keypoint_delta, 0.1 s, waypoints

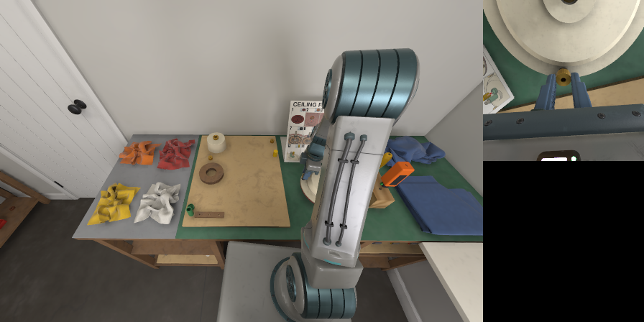R 276 623 446, 0 100 0, -20 0 -98, 21. Base. Camera 716, 0 77 64, 100 0 0

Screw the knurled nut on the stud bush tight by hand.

R500501499512500489486500510 B500500500
